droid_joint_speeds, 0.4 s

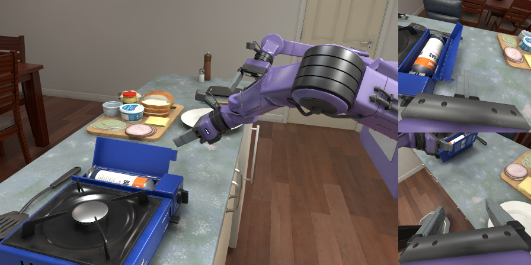R joints 133 88 57 113 100 72 -59, 497 -300 210, 38 59 -72, 86 -52 3, 94. L joints 115 14 55 96 32 65 86, 644 18 136, 82 -3 -57, -3 -100 0, 0. Torso joints 782. Camera 432 824 522, 17 -90 -39, -98 -21 5

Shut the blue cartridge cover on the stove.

[0.00, 0.01, 0.00, 0.00, 0.00, 0.00, 0.00, 0.00, -0.11, -0.05, 0.02, -0.28, 0.09, -0.14, -0.12, 1.00, 0.000]
